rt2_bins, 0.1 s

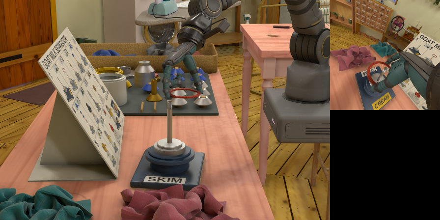R 435 426 1008, -19 34 -92, 88 48 0, 48, tips 13 -3 105, 13 79 105, 5 37 61. Base. Camera 442 1592 1343, 3 -95 -31, -100 -3 0

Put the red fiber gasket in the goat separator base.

0 128 128 128 128 128 128 115 128 128 128 128 128 128 128 128 128 129 139 129
